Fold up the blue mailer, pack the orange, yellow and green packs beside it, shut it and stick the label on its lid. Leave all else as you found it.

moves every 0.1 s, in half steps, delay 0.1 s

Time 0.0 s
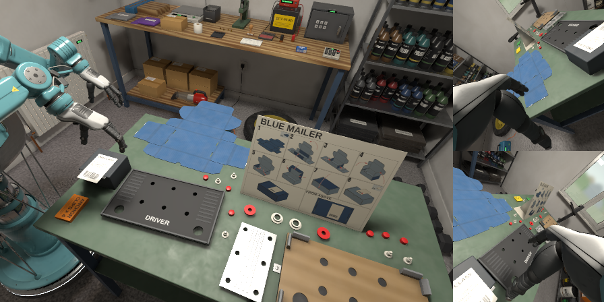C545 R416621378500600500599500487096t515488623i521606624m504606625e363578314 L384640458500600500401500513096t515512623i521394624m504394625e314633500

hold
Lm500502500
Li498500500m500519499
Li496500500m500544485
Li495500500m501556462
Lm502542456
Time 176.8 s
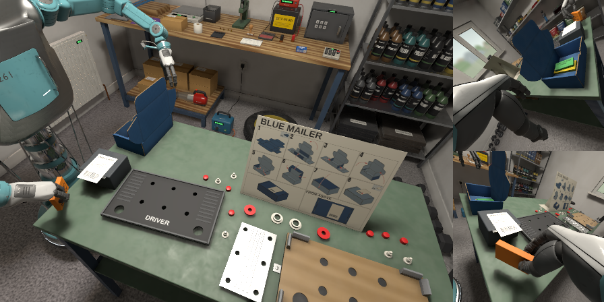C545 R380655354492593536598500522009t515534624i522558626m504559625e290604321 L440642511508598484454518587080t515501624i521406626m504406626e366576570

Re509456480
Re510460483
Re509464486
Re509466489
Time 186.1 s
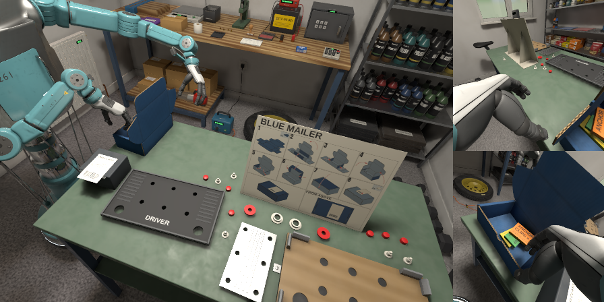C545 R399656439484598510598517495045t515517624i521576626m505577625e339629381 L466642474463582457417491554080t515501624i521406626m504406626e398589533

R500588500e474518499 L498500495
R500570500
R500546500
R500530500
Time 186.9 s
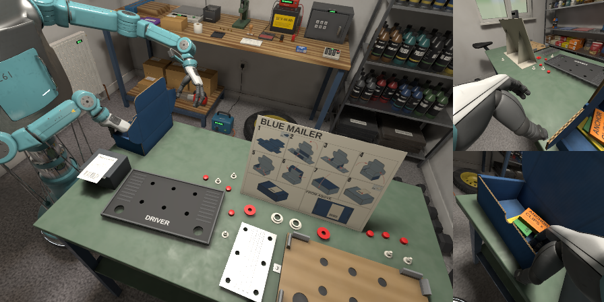C545 R400672439486599510599514495041t515517624i520573624m504573623e334632381 L465642473463582457417491554080t515501624i521406626m504406626e398589533

Ri501506501m500507503
Ri501507501m500508503
R492524498501500507500i502507502m500509504
Ri502508502m500509504 L504500502
Ri502508502m500510504 L506502501
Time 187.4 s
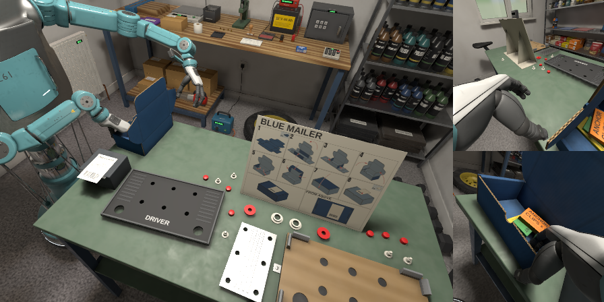C545 R400672439487599510599514495042t515517624i521574625m504574624e334632381 L465642473463583457417491554080t515501624i521406626m504406626e398589533

Ri502509501m499511504 L506502501
Ri502509501
Rm499512504
Ri502509501
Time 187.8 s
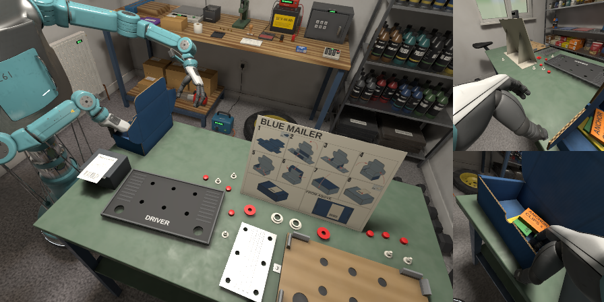C545 R400672439487599510599514495043t515517624i521576625m504574624e334632381 L465642473463582457417491554080t515501624i521406626m504406626e398589533

Ri501508501m500513504 L497502503t500495500i500503500m500504500
Rm500513504 L486502507
Rm500514504 L478502510497502501500i500503500
Ri500506501 L476502513493504501500t500496500i500503500m500505500
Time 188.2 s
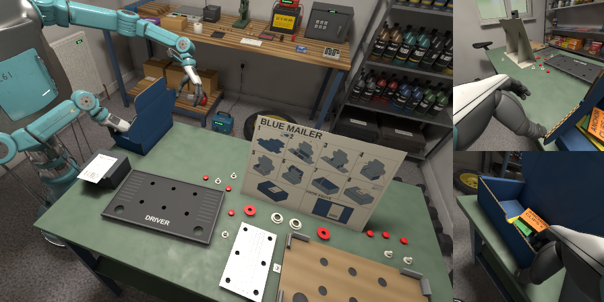C545 R400672439487599510599514495044t515517624i522578626m504575625e334632381 L462642474463582457417492555072t515496624i521409626m504409626e396589537

Ri500505501m501515504 L474502512490504502500t500496500i500503500
L470500513488504501500t500496500i500503500m500505500
Rm501516503 L463500509486506502500t500496500i500503500m500505500
Ri499505500 L456500504482506505500t501496500i500504500m500505500
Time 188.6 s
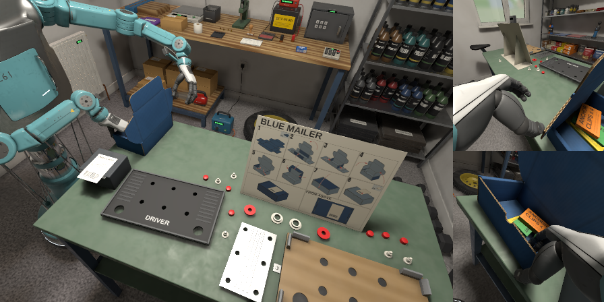C545 R400672439487599510599514495044t515517624i522578626m504575625e334632381 L455641477461578451419496558061t514489624i521413626m504415626e391591544

Ri499504500m501516503 L458500496482504505500t501497500m500505500
L461500489483502508500t502497500i500504500m500506499
L465500480483502508500t502497500i500504499m500506499
Rm501514504 L470500473484502510500t503497500i500504499m500506499
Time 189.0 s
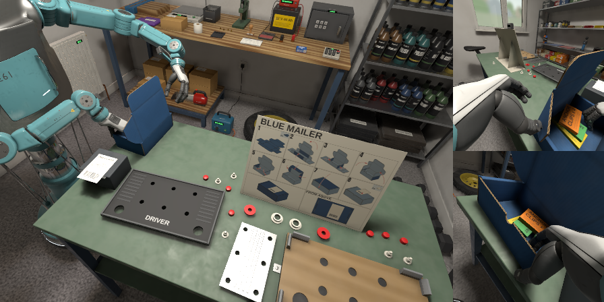C545 R400672439487599510599514495046t515517624i521578626m504578625e334632381 L446641475457570443420500560049t513484624i521418625m505422625e387593549

L478500472489500510500t503497500i500505500m500505500
Ri500504500 L484498473493496506500t503497500i500505500m500504500e497498505
Ri500503500 L489498475497492503500t502497500i500505500m500504500
Rm500513504 L492498474499488502500t502497500i500505500m500504500
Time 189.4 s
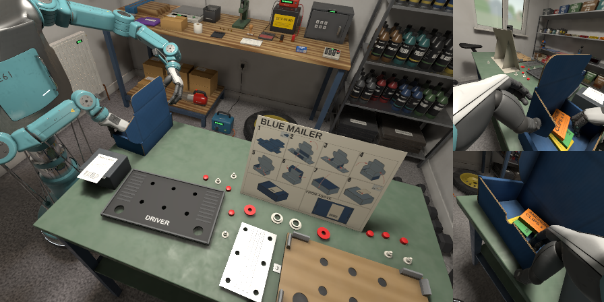C545 R400672439487599510599514495046t515517624i521578626m505578625e334633381 L442640469455565438419500559040t513480624i521423625m505427625e386594550

L496500476500486500500i500504500m500504500
Rm500513505 L499498478500486500500t502502500i500504500m500504500
Ri500502500 L501498478500486500500i500504500m499504500
L506500478500486500500i500504500m499504500
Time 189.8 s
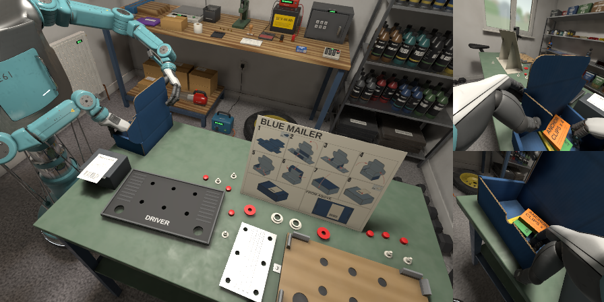C545 R400672439487599509599513495046t515517624i521579626m505577625e334632381 L441639464461565434414500551036t513481624i521429625m504432625e385592551

Rm499514505 L508500482500488500500i500504500m500504500
Ri500499500 L509500486500488500500i500504500m500504500
L507502490i500504500m500504500
Ri500497500 L504502495500496500500i500504500m500504500
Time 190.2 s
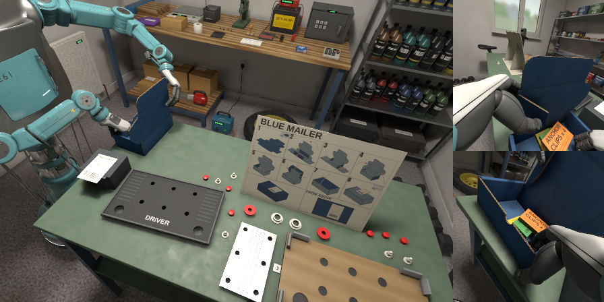C545 R400672439487599509599513495046t515517624i521579626m504577625e334632381 L443639461467565431410500544032t514483624i521433625m504437625e385592551

L503502497i500504500m500505500
L500502500500498500500i500504500m500505500
Li500504500m500505500
Li500504500m501500500
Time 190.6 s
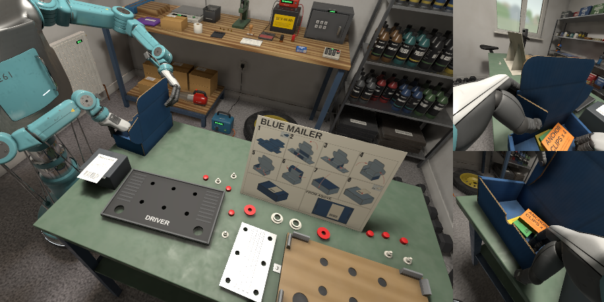C545 R400672439487599509599513495045t515517624i521577626m504576625e334632381 L442639461468565431410500543028t514483624i521438625m504442626e385591552

Rm499515504 Li500504501m500499500
Li500504500
Li500506500
Lt502493500i500504498m500502499
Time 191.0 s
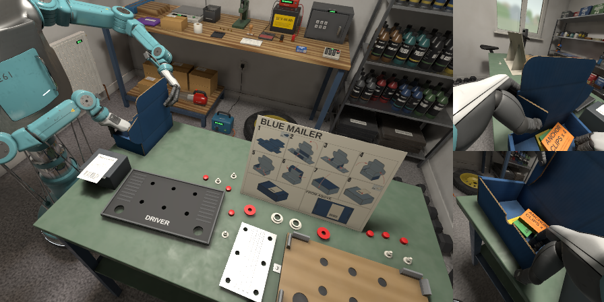C545 R400672439487599509599513495045t515517624i521577626m504577625e334632381 L442639461468565431410500543027t514483624i521442626m504441626e385591552

Rm500516504 Lt502485498i500507497m500504498
Lt503478496i499510495m500507497
L502502501t502481496i499511496
Lt501486497i499513495m501506498
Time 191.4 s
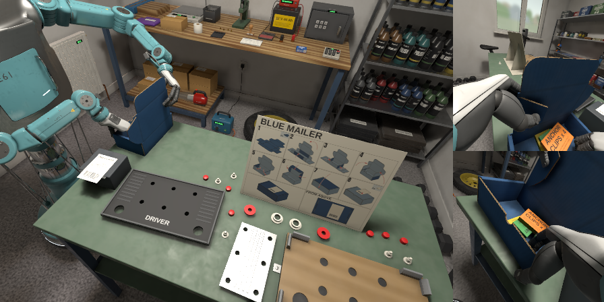C545 R400672439487599509599513495045t515517624i521577626m504577625e334632381 L442639461468565431410500543006t516468622i521448623m504446623e385591552

Lt499495499i499510497m500504500
Rt500497500i500503500m499519503 Li500508497
R486528496t500492500i500508500m499526502 Lt500498499i500502499m500500499
R482526496t500486500i500513500m499532501 Lt501499499i500498500m500498499
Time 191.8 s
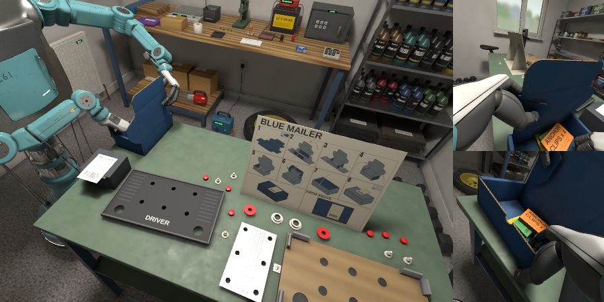C545 R400672439487599509599513495050t515514624i521580626m504579625e334633381 L442639461468565431410500543005t515469623i521449624m504448624e385591552

R482526496t500485500i500514500m499536499 Lt501500499i500497500m500497499
R486526496m500537497 Lt500501500i500497500m500497500
R489526495m500536497 Lt500502500i500497500m500497500
Rm500534496 L504500500t500506501i500492500m500492501
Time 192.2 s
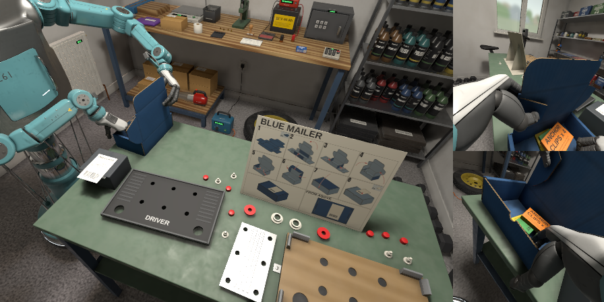C545 R397672440487599509599514495077t515500624i521593626m504590624e333633380 L442639461468565431409500543012t516471622i521444624m504444623e385591552

R496526494m501532496 L506496507t500515501i500484500m500482501
R494526495 L506488516t500523501i499476500m500477501
R489526495m501517498 L503484521t501525500i499469499m500482501
R491524496m500510499 L505482522t500523499i500484501m500487501
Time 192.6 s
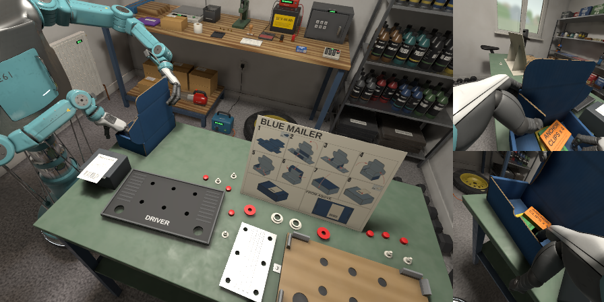C545 R396672439488599509599512495092t515499624i521595625m504617621e332634380 L442636464468565431410500543057t515493624i520420625m504422625e384590554

R493522497m500502501 L510478527t500509500i501496501
Rm500496503 L515472535t499497501
R495522496m500491504 L521462545t500491501
Rm499487505 L525458551t500491501
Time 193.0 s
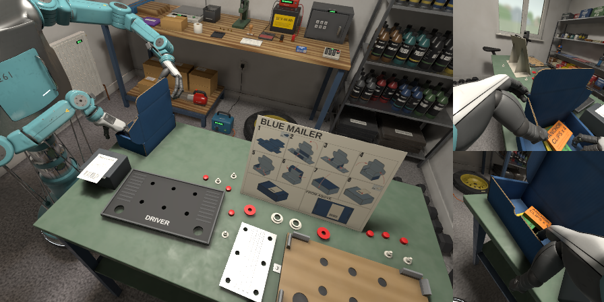C545 R396672439489599510599512495093t515499624i521595625m505621620e331634379 L445630471468565431410500543068t515498624i521415626m504416625e382587557

Ri500498500m499483506 L524462557t500493500
R493516497m499479506 L512474560t500495500
R491484496m499476506 L475496555510504498500
R490446498i500501500m499473506 L433516544520508494500
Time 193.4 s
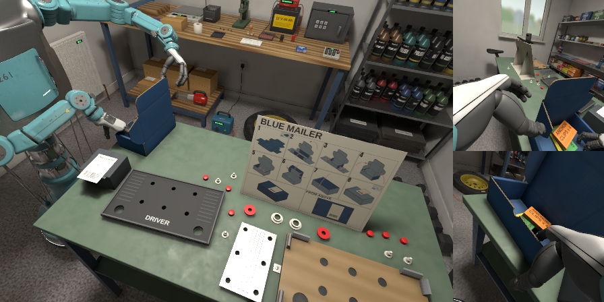C545 R395671439487599509599514495086t515499624i521593625m504608625e332634379 L446625484468567433410500543061t515491624i521415626m504416625e377583561

R498414499m500476501e535476505 L408526537527512490500
R499406497m500493499e537472501 L404530533527514488500
R502422477504502502500m500501499e527476479 L418536511529514489500
R506442450509504500500m500506499e515476443 L431542488534514489500
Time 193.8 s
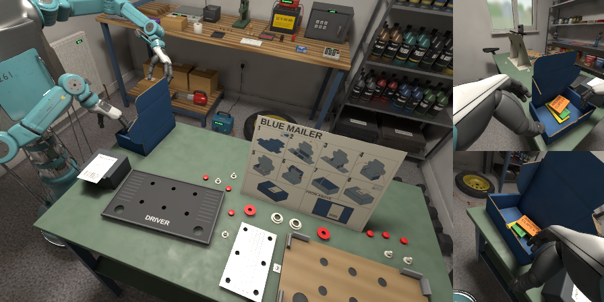C545 R395653437484598511599516495078t515499624i521594625m504590626e338629378 L427632490468581451414497551060t515491624i521415626m504416625e366575569

R508466416515506496500e497476402 L439542474534516487500
R508482396520508494500e467484390 L441542475534516487500
R508490387522508495500e443494399 L438544476534516487500
R512490389522508495500e435494415 L445544475534516487500
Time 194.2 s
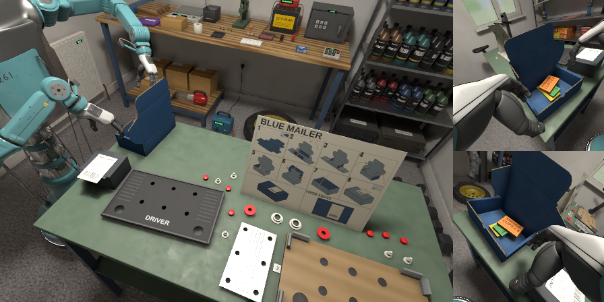C545 R397648418489596525599514492080t515499624i521594625m504594625e332626357 L414641486472593476420491559060t515491624i521415626m504416625e367576569

R535490406523510493500e457490441 L478544461534516487500
R563488430523510493500 L513544449533514486500e569550446
R587486450520510494500 L525556454526512488500
R599482462520508494500 L520568472517508492500
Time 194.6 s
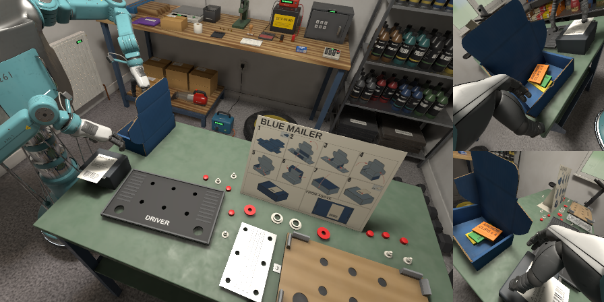C545 R409645402495591541598511487080t515499624i521594625m504594625e329623349 L413651478480598501425484564060t515491624i521415626m504416625e378585560

R599482471521508492500 L506582487508504497500
R593484475519508493500 L502586496
R581486478516508494500 L500578500
R568490485513508495500 L500560500
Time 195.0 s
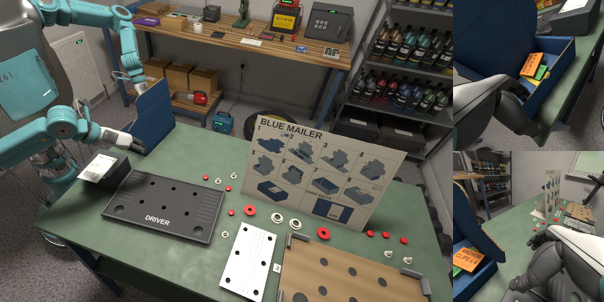C545 R429641397501585553598510483080t515499624i521594625m504594625e338619353 L414669476481598505426482565060t515491624i521415626m504416625e381594555

R549502518508504497500 L500542500
R533510548 L499530502
R520514551 L495528506
R515510535 Lm501494502
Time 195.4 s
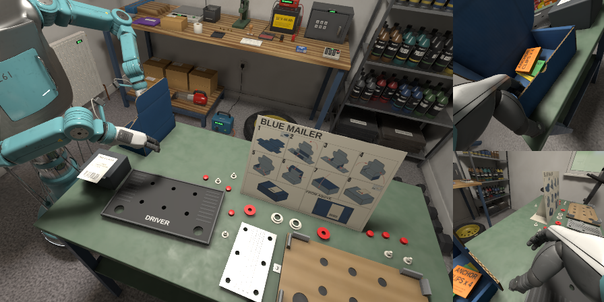C545 R437641404503582557598509482080t515499624i521594625m504594625e344618360 L415672475484599502426486565056t515491624i521419625m504421624e381596554

Li500496500m501493502
R504502506 L492526507m500491502
R502502501 Li500495501m500490503
Li499494501m500489503
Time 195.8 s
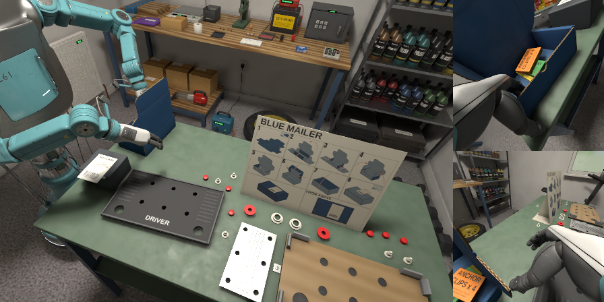C545 R437642406503583556598509482080t515499624i521594625m504594625e344618361 L415672475484599502425487565056t515491624i521418625m504420624e380596554

R503502499 Lm501488503
Li500493501m501488503
R506502501 Lm501487503
R507502499 Lm501486503
Li499493500m501486503
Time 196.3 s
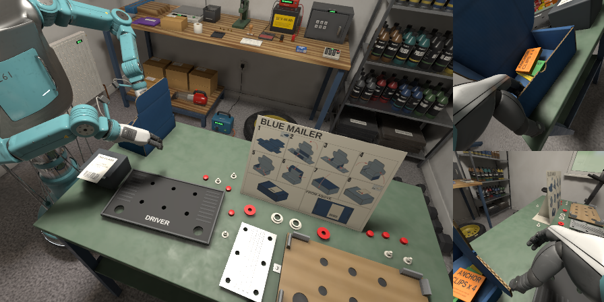C545 R437642406503583556598509482080t515499624i521594625m504594625e345618362 L415672476485599502425487565057t515491624i521418626m504419624e380596555

Li499492500m501485503
Lm501484503
L496528505
R500502500500502500500t500506500i500495500m500495500 Lm501483503
R492502503500506500500 Li499491500m501482503
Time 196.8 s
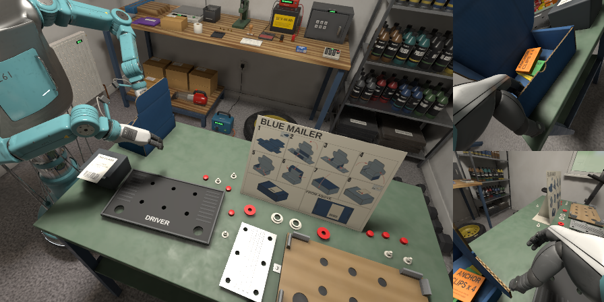C545 R437642405504583556598509481078t515500624i521593625m504593625e344618361 L415672476485599502425487565057t515491624i521417626m504419624e380596555

R487502505503506499500t500506500i500495500m500495500 Li499491499
R481502509503502497500t500505500i500495500m500495500 Lm501481502
R475502511507498494500t500505500i500495500m500495500 Lm501480502
R470502517510494492500t500505500i500495500m500495500
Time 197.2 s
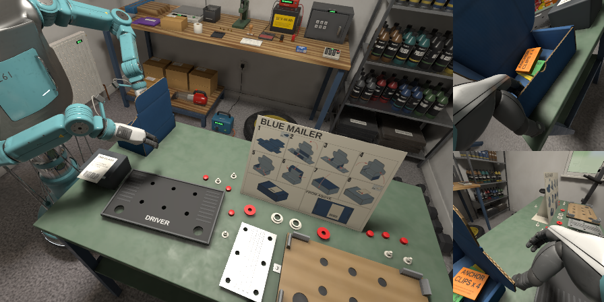C545 R433642407507581558598506479063t515508624i521586625m504586625e340622360 L415672476485599502425487565059t515491624i521414625m504419624e380596555

R469502523513494491500t500505500i500495500m500495500 Li500494500m501479503
R471502530515494491500t500504500i500495500m500495500 Lm501478503
R476502537515496491500t501504500i500495500m500495500 Li500496500m501477502
R483500541515498491500t501503500i500495500m500495500 Li500498500m501476502
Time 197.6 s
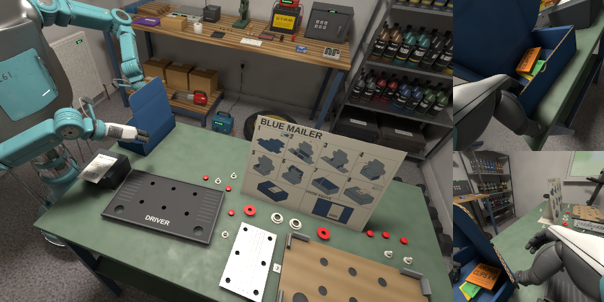C545 R426641413510574566599501484049t513516624i521580625m504580625e332628360 L415672476485599502425487565060t515491624i521412625m504419624e380596555

R493500543516498494500t502503500i500495500m500495500
R500500542517496497500t503503501i500495500m500495500 Li500499500m501475502
R507500538514500498500i500495500m500495500e500504513 Li500500501
R512500532509504500500t503503501i500495500m500495500e504500511 Lm501474502
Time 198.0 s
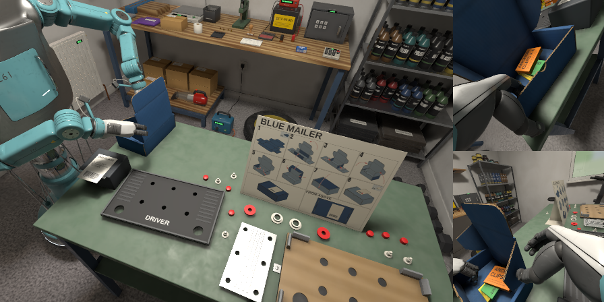C545 R425641421511566574599500485038t512521624i521574625m504574625e330630363 L415672476485599502425487565060t515491624i521412625m504419624e380596555

R514498526504508500500t503504500i500495500m500495500e508500512 Li500501501
R515498525502512501500t502505500i500495500m500495500e509502515 Li501501500
R516496523502514501500t502505500i500495500m500495500e507504519 Li500501500
R519498522500514500500t502499500i500495500m500495500 Li500501500m500478502
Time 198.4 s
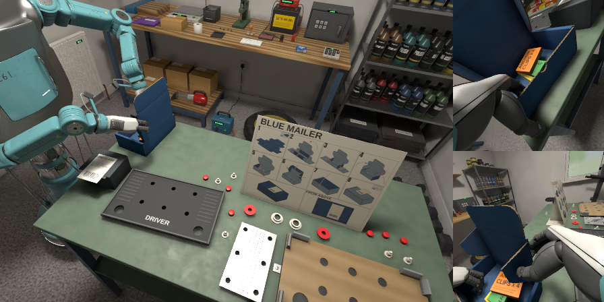C545 R427640426517564575598500478028t513525624i521568626m504568625e332630366 L415672476486599502425488565062t515491624i521414626m505414624e380596554

R521500516500514500500i500494500m500495500 Li500502500m500479502
R522500510500516500500i500500499m500495500e507502519 Lm500480502
R519500507500514500500i500501500m500495500e508498510
R517500506500512500500m500495500e508496506 Lm500481503
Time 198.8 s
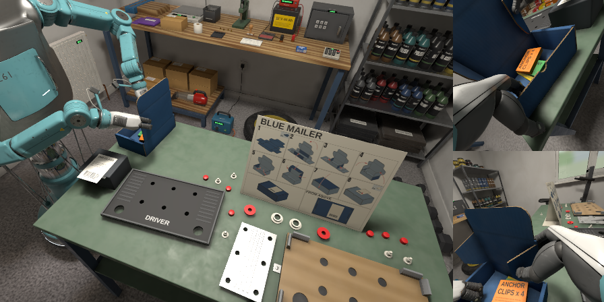C545 R430639429525564573595500468027t513522624i521566625m504562625e333631370 L415672476486599502425488565061t515491624i521416626m504414624e380596554

R514502504500508500500m500495500
R510504502500506500500m500495500 Lm500482503
R505504503m500495500
R501504503t502506499i500497499m500499499 Lm500483503
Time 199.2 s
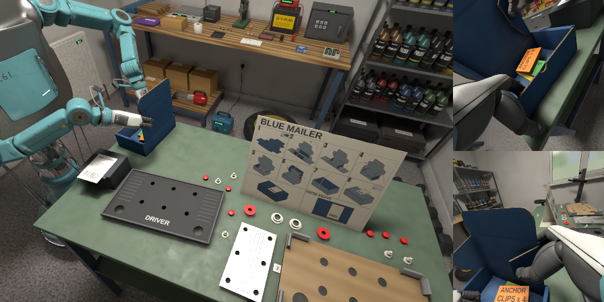C545 R432639429528564572593500464025t514521624i521566626m504557626e334631371 L415672475486599502425488565061t515491624i521416626m504414625e380596554

Rt502514498i500492498m500498498
Rt503520495i499488496m500496497 Lm500483503
Rt502519495i499489497m500493497 Lm500484503
Ri500491497m501490496
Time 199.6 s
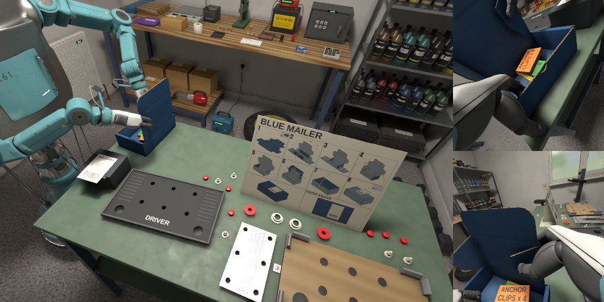C545 R431639430528564571593500464006t516536622i520557623m504556624e334631371 L415672475486599502425488565061t515491624i521416626m504414625e380596554

Rt499502500i500497500m501493498
Rm500493498 Lm500485504
Rt499504500i500497500m500493498
Rt500503500i500499500m500497499 Lt500495500i500505500m500501502
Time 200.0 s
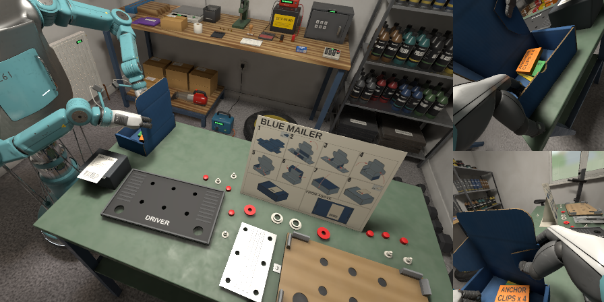C545 R432639430528564571593499464005t515534623i521555623m504553625e334631371 L415672475486599502425488565060t515491624i521416626m504415625e380596554

Rt500501499i500500499m501501499 Lt500489500i500510500m500509501
Rt500500499i500502499m500502499 Lt500488500i500511500m500512500
R502502501t500499499i500503500m500502500 Lt500490500i500505500m500511501
Rt500498499i500503500m500503500 Lt500497500i500506500m500511501
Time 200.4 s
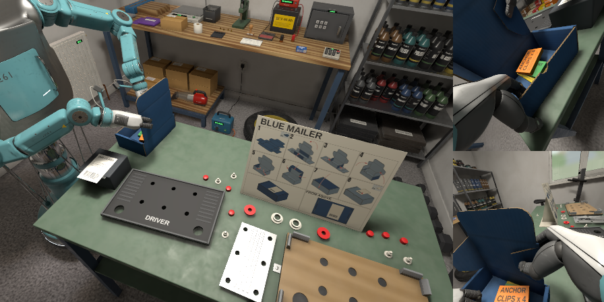C545 R432639430528564571593500464008t515533622i521557623m504556624e334631371 L416672475485599502425487565039t515479625i521426625m504424624e381596554

Rt500498500i500503501m500503500 Lt500497500m500503501
Rt500490501i500510501m500513500 Lt500501500i500501500m500499501
Rt500481502i500517502m500518500 Lt500495499i500505499m500499500
Rt501473501i500522502m500521501 Lt501488497i500510498m500503499
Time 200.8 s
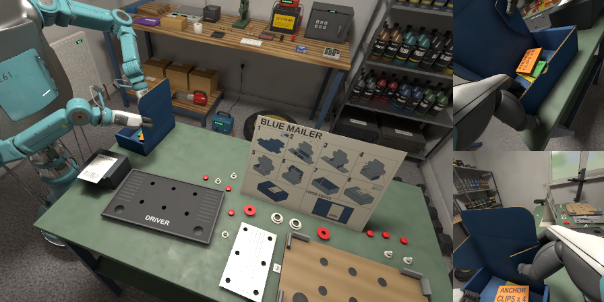C545 R432639430528564571593500464029t515523623i521567624m504567625e334631371 L416672475484599502425487565036t515478624i521425625m504428624e381596554

Rt501474499i500517501m500516500 Lt501482495i499515497m500505499
Rt501480498m500510500 Lt501484496m500505500
Rt502488498i500504500 Lt500492498
Rt501496499 Lt499515504i501490503m500495503
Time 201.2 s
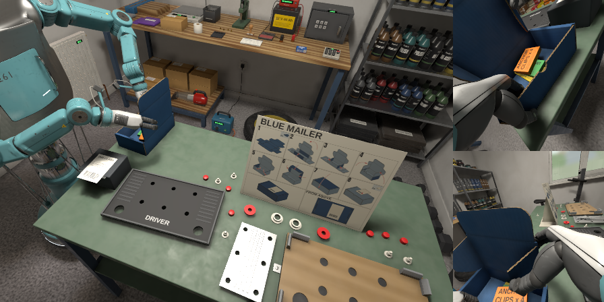C545 R432639430528564571593500464073t516495622i521583625m504584625e334631371 L415673475483598503426485565009t516463621i520440622m504437621e381596554

Rt501501500 Lt499519504i501487504m500492504
Rt501505501 Lt499518503i501485504m500491504
Rt501508501 Lt500505500i501483504m500490505
R500498496t501509501 Lt500498499i501481504m499489505
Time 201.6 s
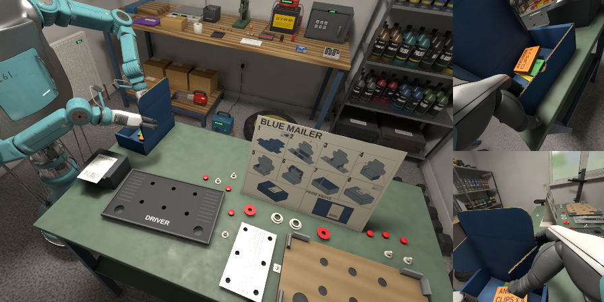C545 R431639430528564571593500464071t517498623i521584625m504584625e334631371 L415673476483598504426485565028t515480625i521438623m505435622e381596554

R494492489t500508501e498494479 Lt500496500i501480504m499489506
R490486484t499506501e499490469 Lt500498500i501478504m499488506
R488484483t499505501e499490469 Li502477503m499486506
R489482480e496492470 Li502477503m499485506
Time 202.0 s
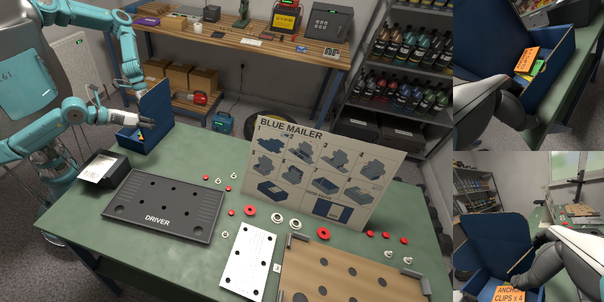C545 R429636427528564571593499464063t516506624i521584625m504584625e333630366 L414673476483598504426485565027t515477624i521435624m504434623e381596554

R488476473t499502500 Li502476503m500484506
R486468463t499500500 Li502477502m500483506
R483458450 Li502477502m500482506
R479458444t500501500 Li502478501
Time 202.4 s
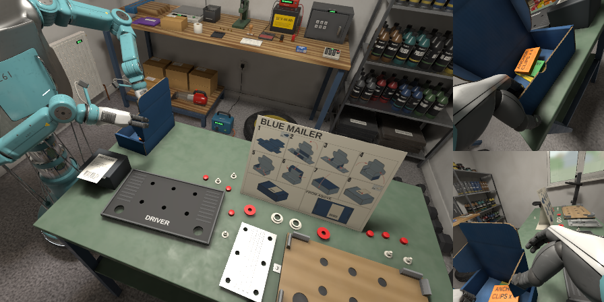C545 R425629419528564571593499464061t515507624i521584625m504584625e331628359 L415672476483599503426485565031t515477624i521429626m504432625e381596554

R473468444t500502500 Li501480501m499482505
R457486465494496504500 L497516505m499482504
R435508503485492509500 L497498505i501485500
R420524531477490511500e480502486 L500470504i501489500m500484503
